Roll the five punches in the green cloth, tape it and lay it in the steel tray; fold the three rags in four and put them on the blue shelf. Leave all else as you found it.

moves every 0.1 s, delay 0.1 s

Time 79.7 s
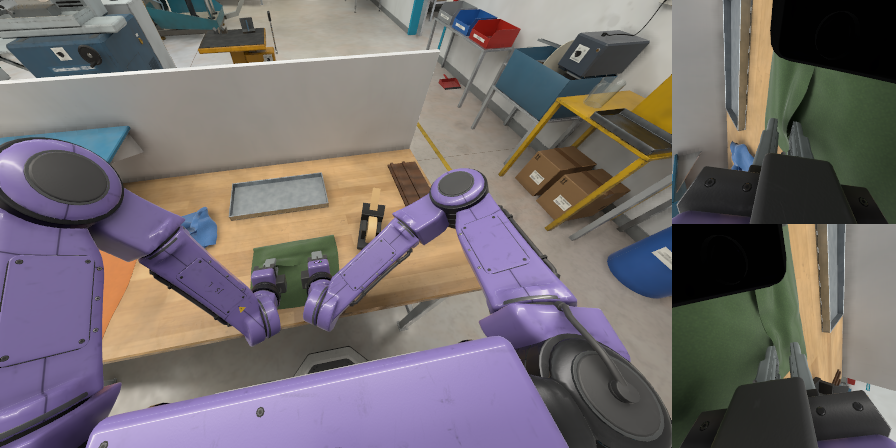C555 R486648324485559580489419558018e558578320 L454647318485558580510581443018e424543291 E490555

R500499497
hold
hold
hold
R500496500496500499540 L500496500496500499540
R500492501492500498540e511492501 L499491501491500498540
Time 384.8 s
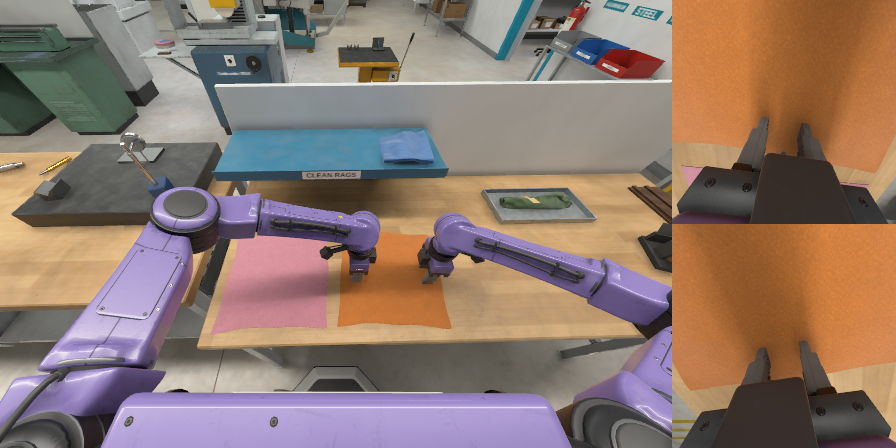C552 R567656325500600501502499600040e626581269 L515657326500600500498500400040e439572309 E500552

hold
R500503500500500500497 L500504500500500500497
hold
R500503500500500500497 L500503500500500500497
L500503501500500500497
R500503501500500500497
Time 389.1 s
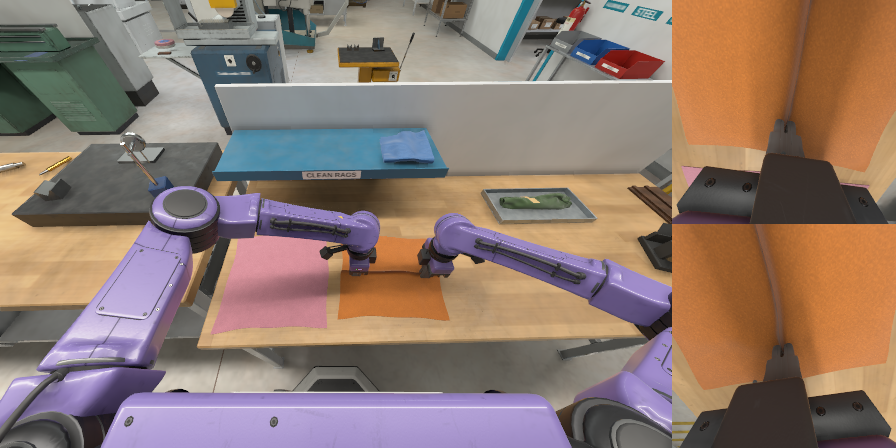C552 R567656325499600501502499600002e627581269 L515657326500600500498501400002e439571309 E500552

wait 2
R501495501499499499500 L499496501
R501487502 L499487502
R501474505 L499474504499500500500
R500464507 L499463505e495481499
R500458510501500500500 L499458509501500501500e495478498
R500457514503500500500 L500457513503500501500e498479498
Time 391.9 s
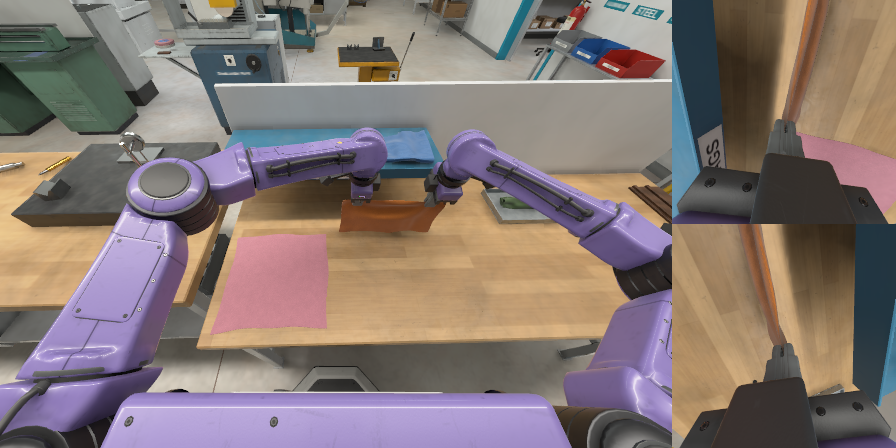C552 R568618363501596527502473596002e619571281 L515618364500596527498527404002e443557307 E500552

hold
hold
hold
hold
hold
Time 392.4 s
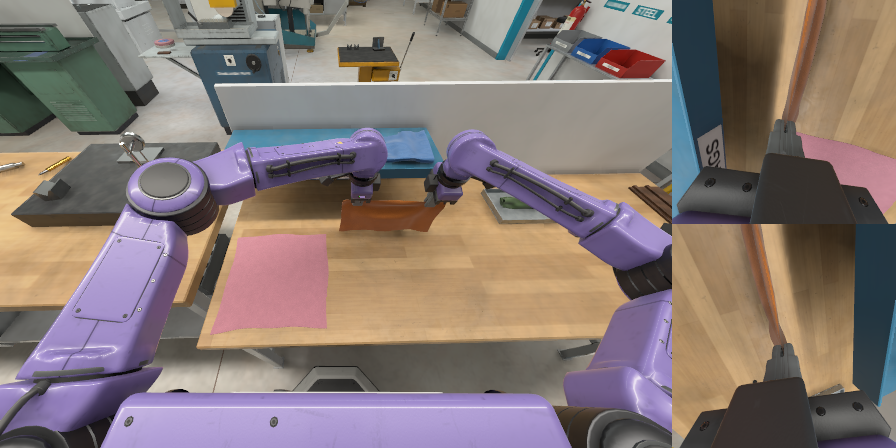C552 R568618363501596527502473596002e619571281 L515618364500596527498527404002e443557307 E500552

hold
hold
hold
hold
hold
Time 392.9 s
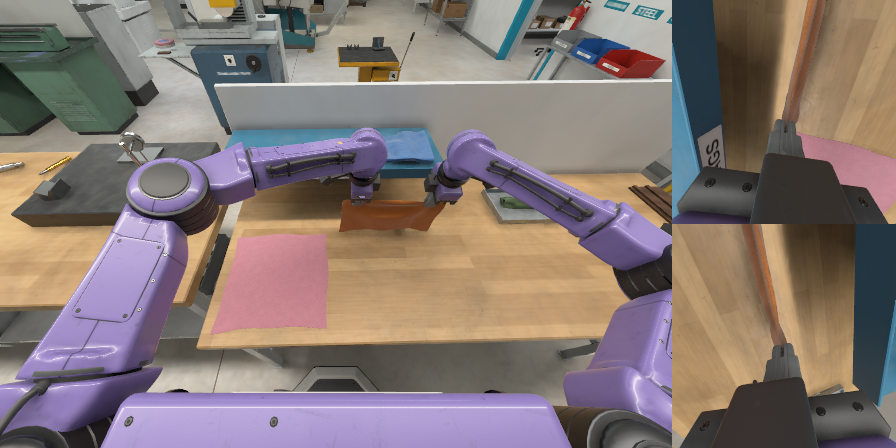C552 R568618363501596527502473596002e619571281 L515618364500596527498527404002e443557307 E500552

hold
hold
hold
hold
hold
hold
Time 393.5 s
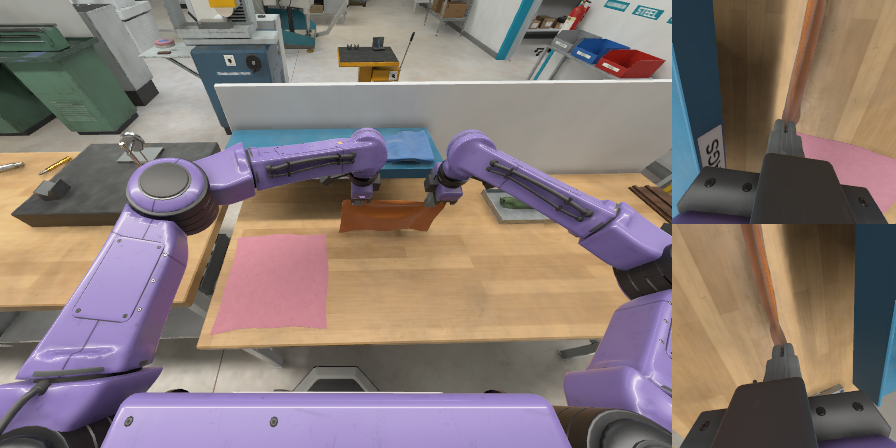C552 R568618363501596527502473596002e619571281 L515618364500596527498527404002e443557307 E500552

hold
hold
hold
hold
R501503496502500500500 L500503496502500500500
R501506492504500500500 L500506491504500499500
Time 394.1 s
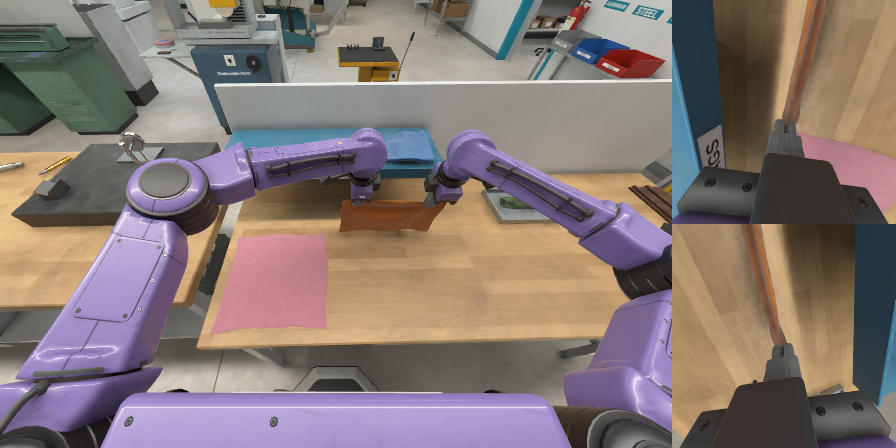C552 R568618363501596527502473596002e619571281 L515618364500596527498527404002e443557307 E500552

R501510485506500500500 L500510484506500499500
R500512479508500500500 L499513480508500499500
R499514476509500500500e516509475 L499514476508500500500e490494499
R499515475508500500500 L499515475508500500500e489496499
R499516475508500500500 L499516475507500500500
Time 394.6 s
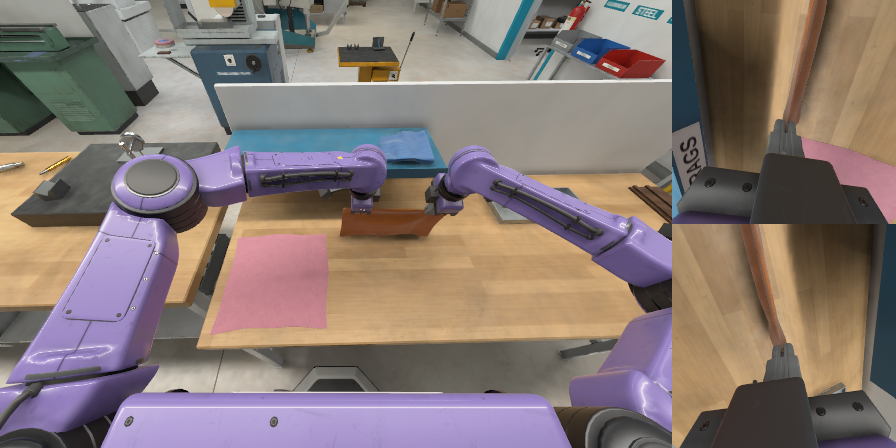C552 R568623355501593537502463593002e624574273 L515623356501593537498537407002e438554307 E500552

R500517475507500500500 L499517475507500500500
R500518476507500499500 L499519476507500500500
R500520476506500499500 L499520476506500500500
R500520477506500500500 L499521477506500500500
R499521477506500500500 L499521477506500500500
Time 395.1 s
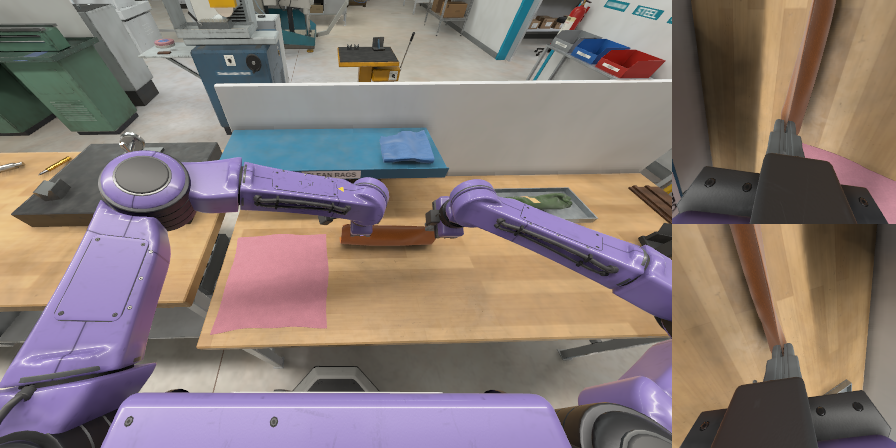C552 R568630346501589545502455589002e629575264 L515630347501589545499545411002e437553306 E500552

R499521478506500500500 L499521478506500500500e503503501
R499521478506499500500 L499521478506500500500
R500521478506500500500 L499521478505500500500
R500521478506500500500 L499522477505500500500
R500521478505500500500 L499522478505500500500
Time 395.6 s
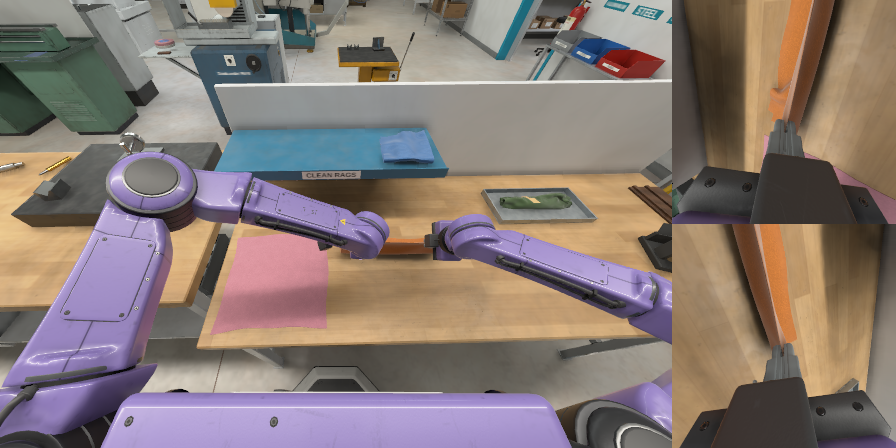C552 R568639338501585552501447585002e631577257 L515639338501585552499552415002e439554306 E500552

R500522478505500500500 L499522478506500500500
R500522478505500500500 L499522478506500500500e512508501
R500522478506500500500 L499522478506500500500
R499522478506500500500 L499522479505500500500
R499521480505500499500 L500522480504500500500
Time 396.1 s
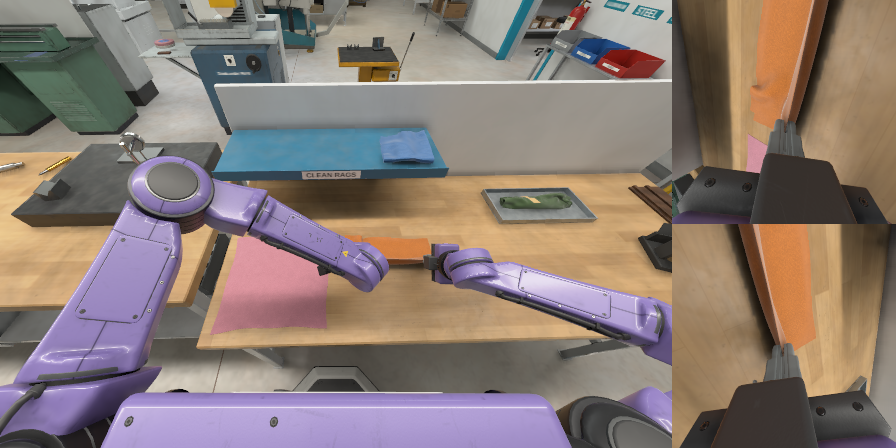C552 R568646330501581558502442581002e633578251 L515646331501582558499558418002e444557307 E500552

R499519483504500499500 L499519483504500500500
R500515487 L500515487
R500510492 L499509492
hold
L499502498
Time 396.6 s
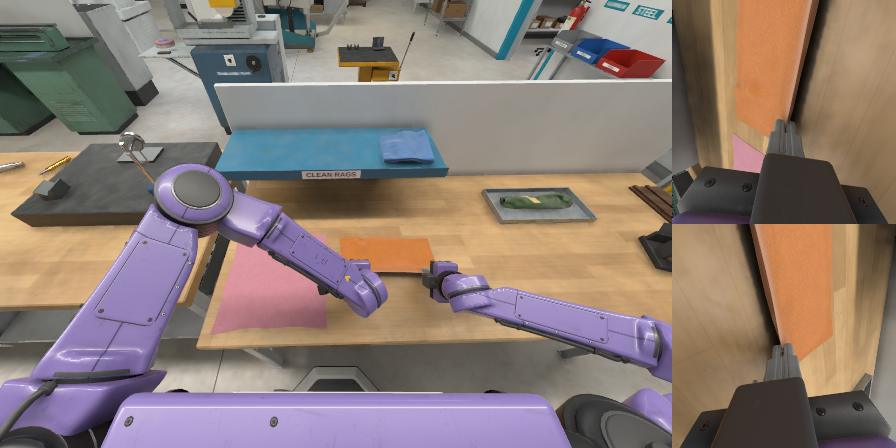C552 R567652324502579561501439579002e633579249 L515652325502579561499561421002e448559307 E500552

hold
hold
hold
R500499500500500500514 L500499500500500500514
R500498500
R500497499 L499498500
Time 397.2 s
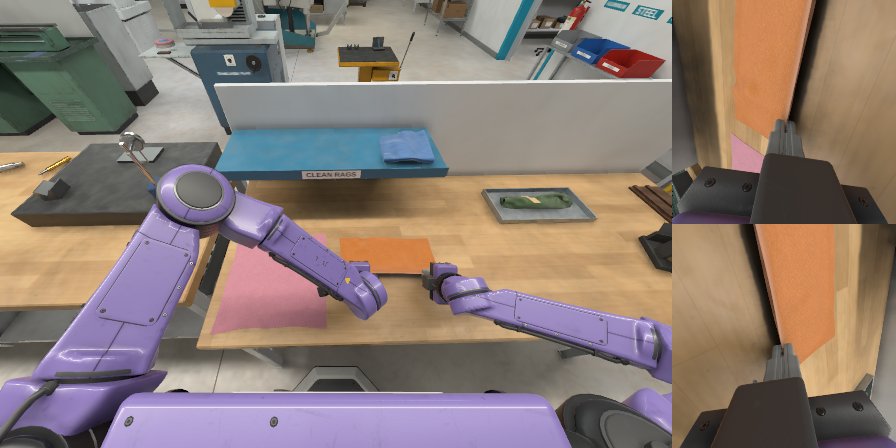C552 R568653324502579561501439579016e633579249 L515653325502579561499561421016e449559307 E500552

R499497499501500501500 L499498500
L499498500
hold
R499499500500500500500
hold
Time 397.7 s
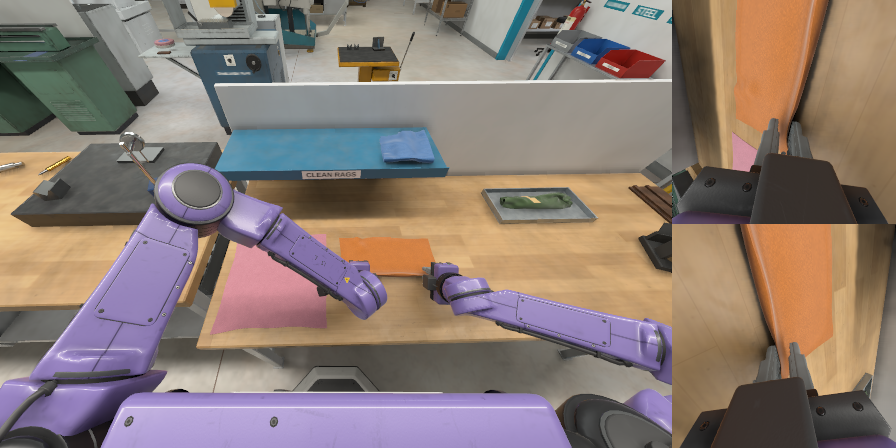C552 R567652324501579562502438578016e633579248 L515652325502579561499561421016e448558307 E500552

hold
R500500500
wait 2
R500497497497500500500 L500497497498500501500
R500494495494500500500 L500493495494500501500e492499501
R500489492489500500500 L500488492490500501500e486495501
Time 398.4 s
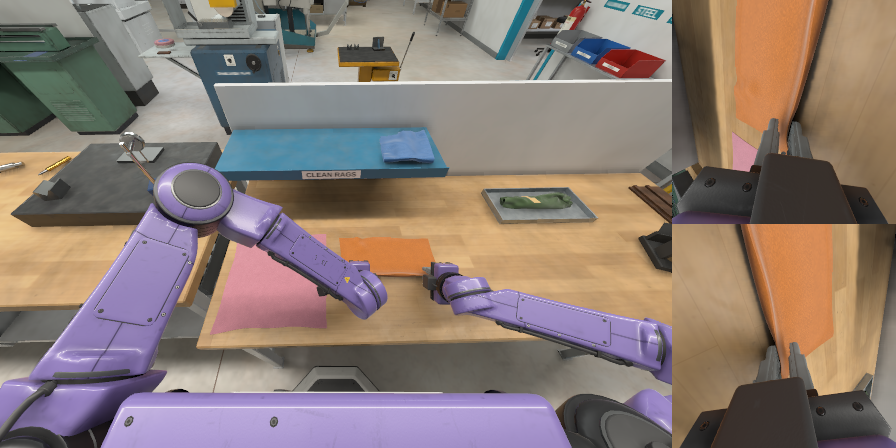C552 R567651323501580560502440580016e633578248 L515651324501580560498560420016e448558307 E500552

R499486490486500500500 L500485490486500500500
R499485490483500500500 L500485490484500500500
R499486492482500501500 L500485492483500500500
R499486494482500501500 L501486494482500500500
R499486496482500501500 L500487496483500500500
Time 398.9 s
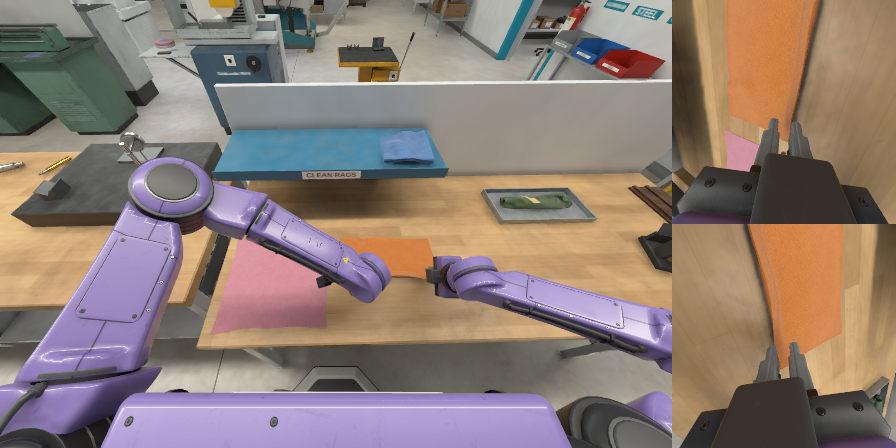C552 R567646320501592540502460592016e633576249 L515646321501592540498540408016e441556307 E500552

R499488497485500500500 L500488497485500500500
R499490498488500500500 L500491498488500500500
L500494499
R500497499496500500500
hold
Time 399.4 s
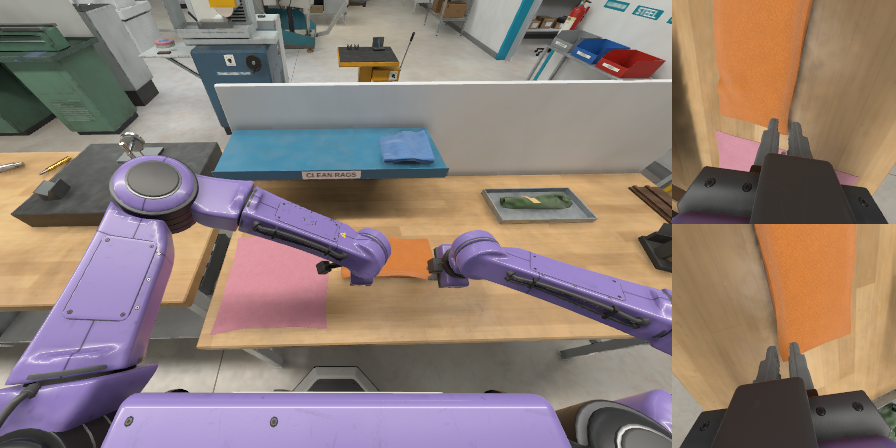C552 R567643319501596528502472596016e632576253 L515643320501596528498528404016e438556307 E500552

hold
hold
hold
R498498502499504501524 L492499500499500500524e492502500
R496497504499508501500 L484497500498499501500e482502500
R492495506498514502500e495505516 L473495500497499500500e472499498
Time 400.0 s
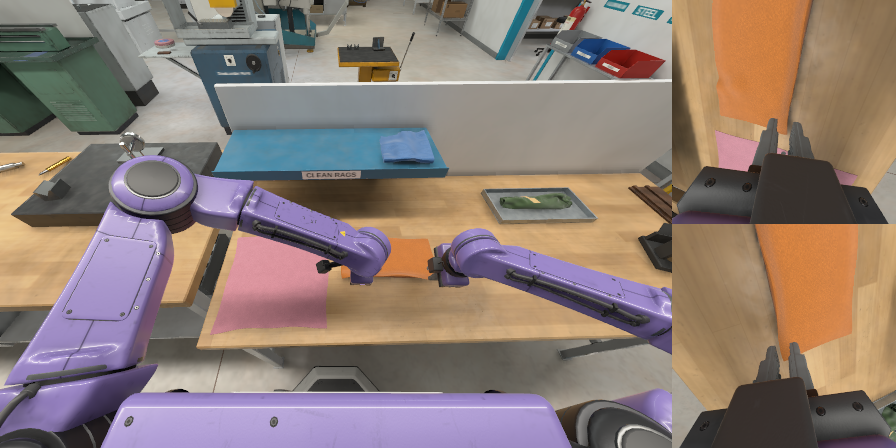C552 R567643319501596527504473596038e632576254 L514642320501596528498528404040e436556307 E500552

R489494508498519503500 L464493500496499500500e464495495
R488494509497522503500 L459493501496499500500e459494493
R488494510497524503500 L456492501496499500500e456495490
R487493510497524503500 L456492501496499500500e456496488
R487493510497524503500 L456492500495499501500e456497486
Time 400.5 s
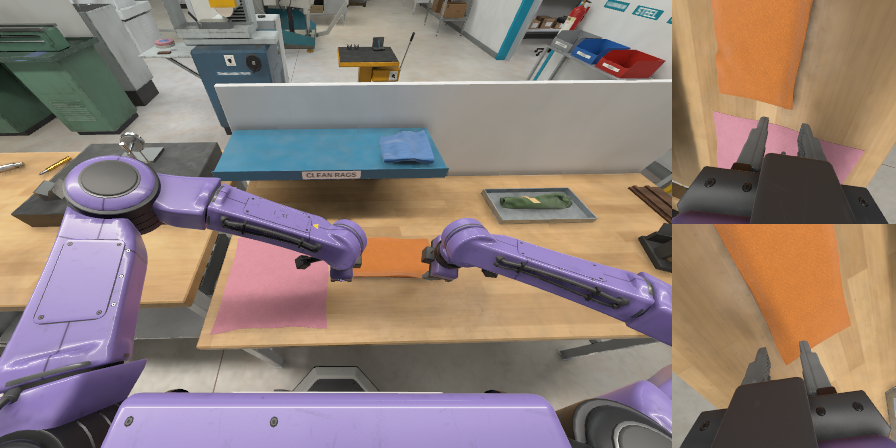C552 R563640323504597523530477593040e629577263 L500640321500597523500523403040e420554304 E500552

R487493510497524503500 L456493500495499501500e456497484
R487494510497524503500 L455494500495499501500e457500482
R487496510497524504500 L455495501496499500500e458502480
R487497511497523504500 L455496501496499500500e458503478
R486498511496523504500 L455497501495499500500e459504476
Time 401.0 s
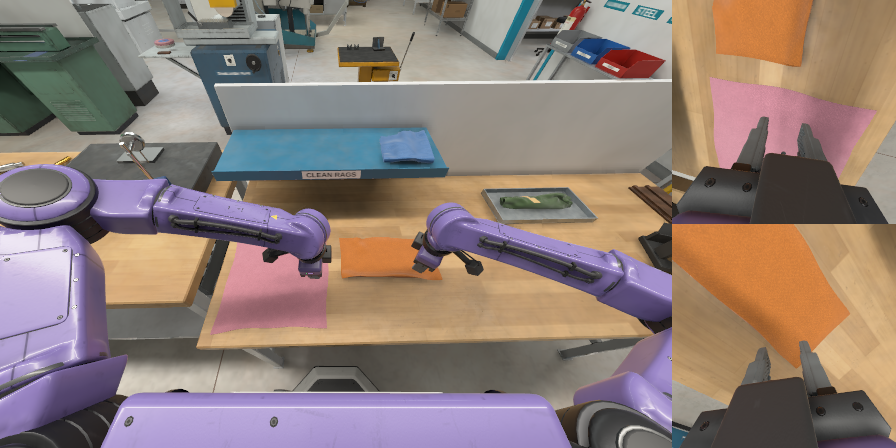C552 R558638327506598517559483579040e625577272 L482637321500598517501517402040e403554297 E500552

R486498511496523503500 L454498501495499501500e462505475
R485499511497524503500 L454500501495499501500
R485500511497524503500 L454501501496499501500
R485502511497524503500 L454502500496499500500
R485502512497524503500 L454503500496499500500
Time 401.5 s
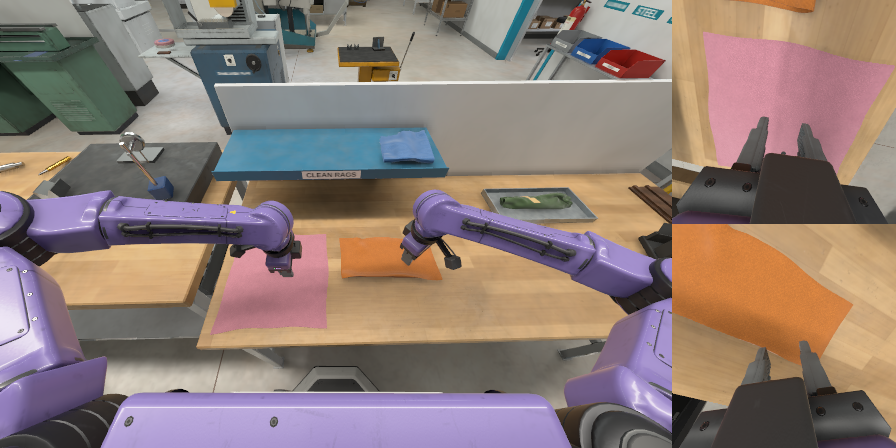C552 R553638331506599511582489557040e619577280 L465637321500599511502511401040e388556286 E500552

R485503512497524504500 L454504501495499500500e471512470
R485504512497524504500 L454505502495499500500e472513469
R484505512497524504500 L453506502495499501500e475514470
R484505512497523503500 L453506501496499501500
R484505512497524503500 L453507501496499501500
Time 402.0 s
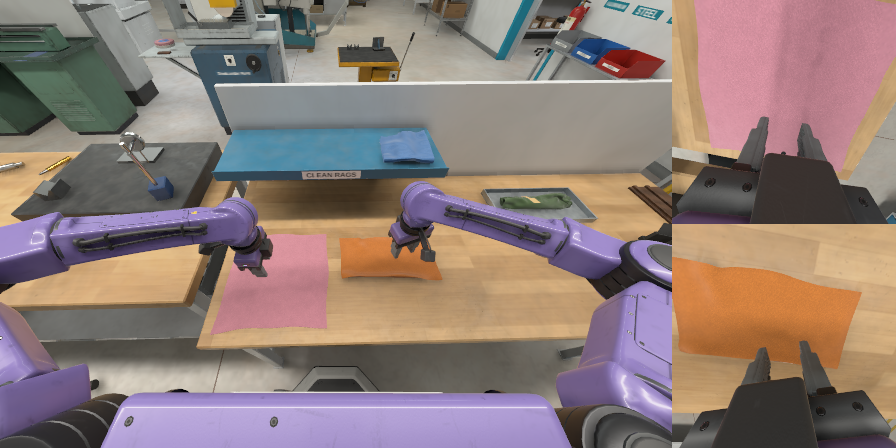C552 R547639336504600505596495528040e613576287 L447639322500600505503505400040e378561274 E500552

R484505512497523503500 L455507501496499500500
R486504510498520503500e489503510 L461506501496499500500
R489503508498515503500 L470504501
R494502505499510502500 L481502500
hold
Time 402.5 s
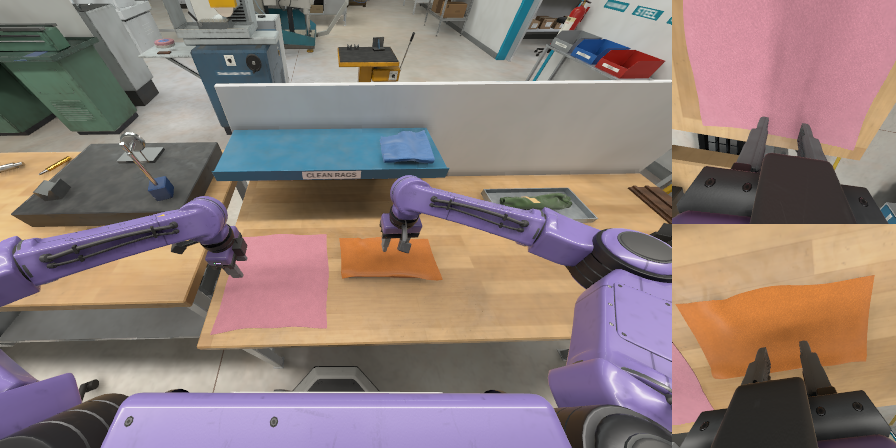C552 R541641340501600500600499501040e609576291 L431641322500600500504500400040e373565265 E500552

hold
L499500500
hold
hold
R500505499500499500500
R500510498
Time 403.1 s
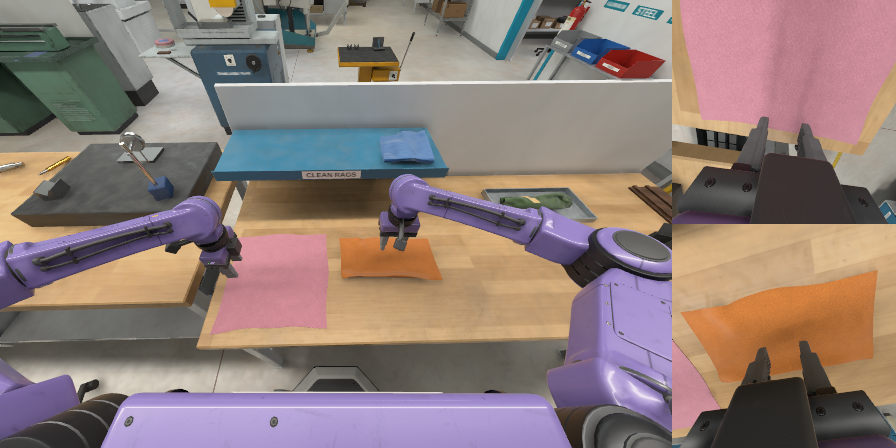C552 R541642340500600500600500498040e609577291 L429641322500600500504500400040e372565264 E500552

R501518497
R501523496500499500500
R501527495500498500500
R501528495e500513498
R501524496500498500500e500513498
